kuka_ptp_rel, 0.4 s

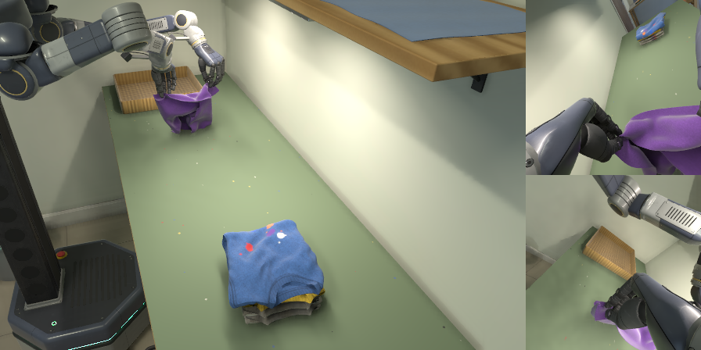R joints 16 111 -113 93 -47 31 148, 425 86 982, 1 5 -100, 8 100 5, 0, tips 14 39 125, 21 51 126, 4 50 125, -13 47 122, -28 48 109. L joints 34 75 -69 70 85 -68 -26, 609 115 982, 3 -4 -100, -56 82 -5, 0, tips 15 -32 124, 21 -46 124, 4 -46 125, -13 -47 122, -28 -49 109. Torso joints 568. Base. Camera 336 -1324 1563, 26 79 -56, 95 -30 1

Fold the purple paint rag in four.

R: PTP_REL {A1 1.06, A2 0.94, A3 6.70, A4 1.76, A5 -4.40, A6 3.93, A7 6.31}
L: PTP_REL {A1 -2.16, A2 2.99, A3 4.40, A4 -5.67, A5 9.13, A6 -8.70, A7 -15.33}
L: GRIP(0.1)
